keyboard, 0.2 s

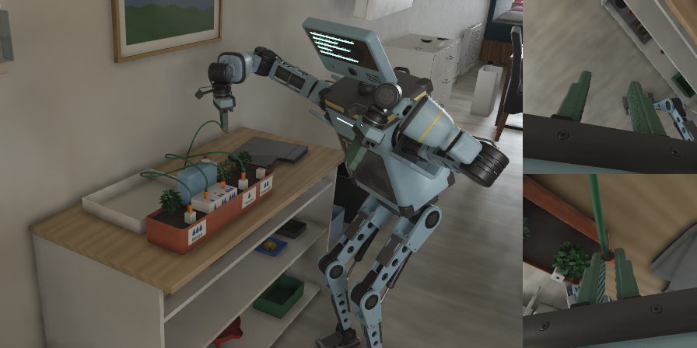R -103 667 1965, 9 99 4, -33 -1 94, 12. L 280 566 1421, -37 93 -2, -8 -1 100, 43. Base. Camera 905, 2 40 92, 100 -5 0

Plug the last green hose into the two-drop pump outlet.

R> d7 r14 s44 k2 e6 j8 x12
